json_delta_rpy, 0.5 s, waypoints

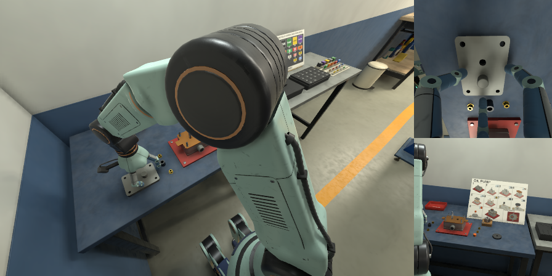R 408 220 30, 0 1 -100, 87 -50 0, 82, tips 0 -41 146, 46 27 151, -46 26 151. Camera 46 167 554, 55 -36 -76, -55 -84 0

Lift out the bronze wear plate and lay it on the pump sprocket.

{"arm": {"position": {"x": -0.1, "y": 0.1, "z": 2.6}, "rotation": {"roll": -0.1, "pitch": 0.2, "yaw": 0.0}, "grip": 0.79, "thumb": {"thumb_x": 0.0, "thumb_y": -0.3, "thumb_z": 0.0}, "index": {"index_x": 20.1, "index_y": 11.8, "index_z": -3.9}, "middle": {"middle_x": -19.5, "middle_y": 11.8, "middle_z": -3.8}}}
